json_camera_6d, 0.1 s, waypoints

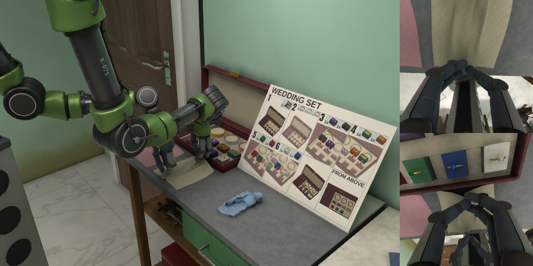R -3 77 1272, -1 90 45, 58 37 -73, 0, tips 0 0 143, 12 10 145, -12 4 146. L -106 116 1209, 7 86 50, 58 37 -73, 0, tips 0 7 145, 12 -6 146, -12 -14 146. Camera 1514, -4 -88 -47
{"right": {"position": [-0.003, 0.077, 1.272], "rotation": [0.813, -0.255, 0.524, 0.583, 0.365, -0.726], "gripper": 0.000, "thumb": [0.000, 0.000, 0.143], "index": [0.012, 0.010, 0.145], "middle": [-0.012, 0.004, 0.146]}, "left": {"position": [-0.106, 0.116, 1.209], "rotation": [0.812, -0.342, 0.473, 0.579, 0.369, -0.727], "gripper": 0.000, "thumb": [0.000, 0.007, 0.145], "index": [0.012, -0.006, 0.146], "middle": [-0.012, -0.014, 0.146]}}

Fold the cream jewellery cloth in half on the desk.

{"right": {"position": [-0.003, 0.077, 1.272], "rotation": [0.813, -0.255, 0.524, 0.583, 0.365, -0.726], "gripper": 0.000, "thumb": [0.000, 0.010, 0.138], "index": [0.012, 0.005, 0.143], "middle": [-0.012, -0.008, 0.141]}, "left": {"position": [-0.106, 0.122, 1.218], "rotation": [0.811, -0.330, 0.484, 0.583, 0.371, -0.723], "gripper": 0.041, "thumb": [0.000, 0.030, 0.145], "index": [0.012, -0.029, 0.147], "middle": [-0.012, -0.027, 0.147]}}
